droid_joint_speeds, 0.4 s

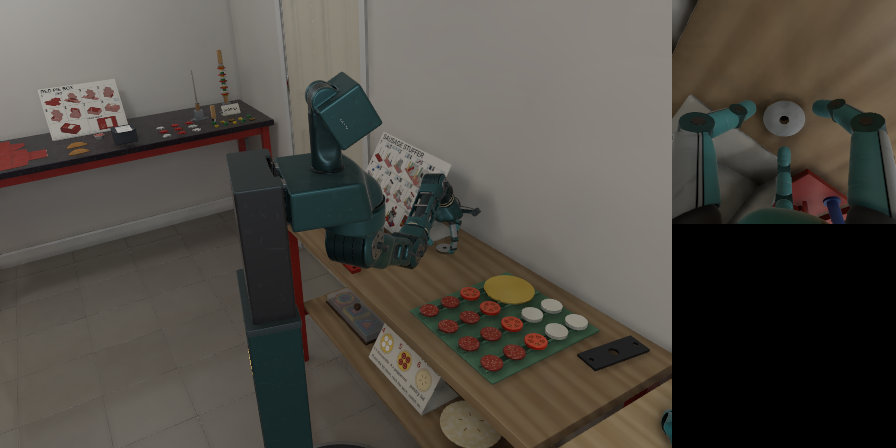R joints -48 52 67 -12 -80 -164, 500 435 29, 0 0 -100, -87 -50 0, 76, tips 0 -46 152, 40 23 152, -40 23 153. Torso joints 513. Base. Camera -172 -958 906, 19 87 -46, 97 -24 -5

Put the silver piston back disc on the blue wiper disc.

[0.00, -0.03, -0.06, 0.01, 0.09, 0.00, 0.49, 0.000, 0.000, 0.000, 0.000, 0.000, 0.000, 0.000, 0.000, 0.000, 0.000, 0.000, 0.000, 0.000]
